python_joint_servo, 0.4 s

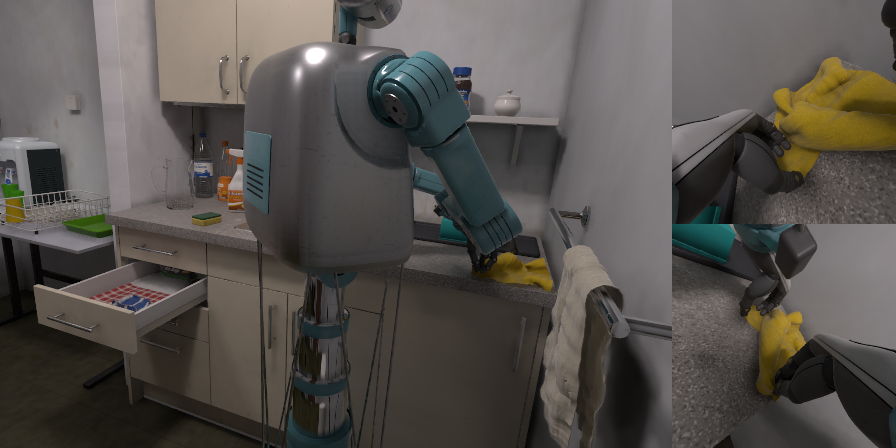R joints 40 8 -69 86 -1 -91 85, 460 -30 328, 3 -1 -100, 94 -35 3, 0, tips 13 42 124, 21 47 125, 4 49 125. L joints 55 -2 -48 29 52 -39 -23, 610 40 310, 3 -2 -100, -78 63 -3, 36, tips 15 -21 125, 21 -72 126, 4 -72 126. Torso joints 473. Base. Camera -396 -807 706, 44 86 -25, 89 -45 5
right.servo_j([0.690, 0.133, -1.208, 1.501, -0.020, -1.590, 1.487])
right.gripper.move(0.000)
right.move_thumb(0.013, 0.042, 0.124)
right.move_index(0.021, 0.047, 0.125)
right.move_middle(0.004, 0.049, 0.125)
left.servo_j([0.964, -0.028, -0.842, 0.514, 0.909, -0.675, -0.409])
left.gripper.move(0.036)
left.move_thumb(0.015, -0.021, 0.125)
left.move_index(0.021, -0.072, 0.126)
left.move_middle(0.004, -0.072, 0.126)
torso.move(0.473)
base.move(0.000, 0.000, 0.000)

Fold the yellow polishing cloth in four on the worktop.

right.servo_j([0.691, 0.132, -1.207, 1.500, -0.019, -1.590, 1.486])
right.move_thumb(0.022, 0.087, 0.094)
right.move_index(0.017, 0.017, 0.105)
right.move_middle(0.005, 0.033, 0.115)
left.servo_j([0.966, -0.037, -0.839, 0.492, 0.916, -0.666, -0.424])
left.gripper.move(0.018)
left.move_thumb(0.015, -0.029, 0.125)
left.move_index(0.021, -0.061, 0.126)
left.move_middle(0.004, -0.062, 0.126)
